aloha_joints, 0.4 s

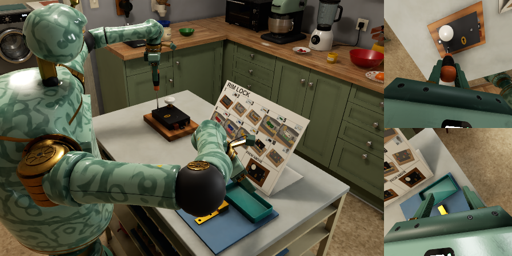R joints 106 36 -109 112 -147 81 -116, 540 -142 174, 58 1 -81, 0 -100 -1, 70. L joints -31 99 40 87 136 -116 28, 397 557 238, 0 -1 -100, -23 -97 1, 28. Torso joints 386. Base. Camera 188 -811 797, 23 82 -52, 96 -27 0
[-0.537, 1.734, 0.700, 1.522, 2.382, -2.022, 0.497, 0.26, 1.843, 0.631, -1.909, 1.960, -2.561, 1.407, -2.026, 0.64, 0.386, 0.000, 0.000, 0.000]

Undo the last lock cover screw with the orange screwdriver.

[-0.493, 1.733, 0.641, 1.534, 2.368, -1.994, 1.437, 0.00, 1.841, 0.628, -1.909, 1.957, -2.562, 1.406, -2.025, 0.64, 0.387, 0.000, 0.000, 0.000]
